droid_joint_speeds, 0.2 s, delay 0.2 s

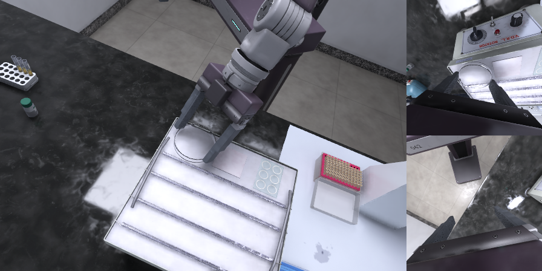R joints -33 26 75 0 79 33, 406 35 1147, 0 0 -100, 0 100 0, 110. L joints 41 25 102 25 28 -47, 462 472 1073, 47 14 -87, -26 97 2, 85. Torso joints 716. Camera 633 707 1511, -36 -45 -82, -90 39 18

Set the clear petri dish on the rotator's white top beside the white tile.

[0.00, 0.00, -0.01, 0.00, 0.00, 0.00, 0.00, 0.01, 0.04, -0.01, 0.04, 0.00, -0.04, 0.26, 0.000]
